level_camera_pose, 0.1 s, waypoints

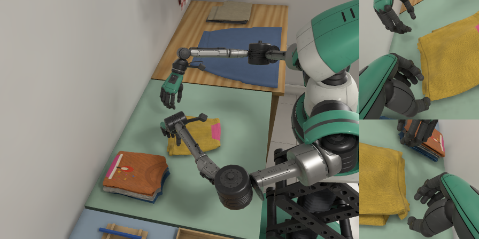R -71 963 1129, -1 100 0, -53 0 -85, 34, tips 15 22 124, 21 71 125, 4 72 125, -12 72 121, -28 74 109. L -65 972 920, 0 100 -1, 23 -1 -97, 34, tips 15 -22 124, 21 -71 125, 4 -72 125, -13 -72 122, -27 -74 109. Base. Camera 1067, -4 68 73, 100 6 0
R482741532499600500447500415034t500500500i500500500m500500500r500500500l500500500 L484743480500600499523499403034t500500500i500500500m500500500r500500500l500500500 B500500500

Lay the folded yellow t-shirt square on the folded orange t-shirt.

R480743531499600500454500411035m500501499 L482746482500600500517500401035 B500499500
